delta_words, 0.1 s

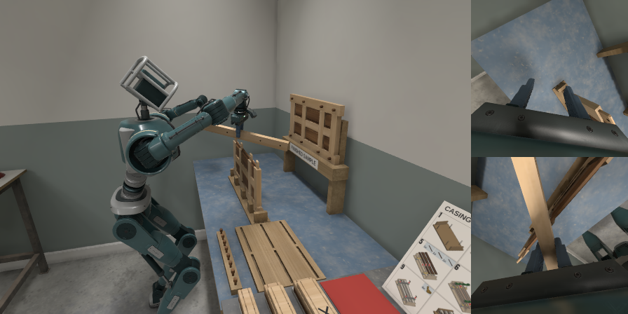R 10 349 1365, -5 97 23, -46 18 -87, 22. L -137 398 1690, 37 91 19, 80 -21 -56, 59. Base. Camera 692, -1 33 94, 100 3 0

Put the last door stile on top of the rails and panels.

R right 3 up 2 near 8 tipnear 3 cw 9 tipleft 1 close 22 L right 0
